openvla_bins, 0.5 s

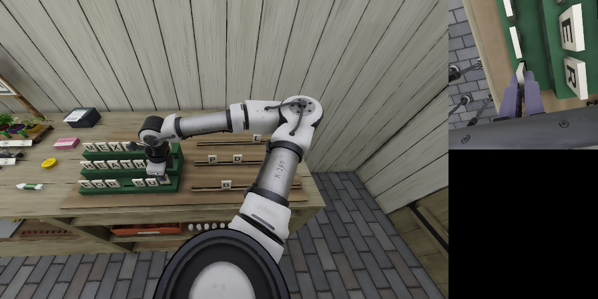R -231 101 576, -20 67 72, -4 -74 68, 6. Base. Camera 597, 0 -67 -74

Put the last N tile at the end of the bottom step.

128 140 141 128 128 128 0 128 128 128
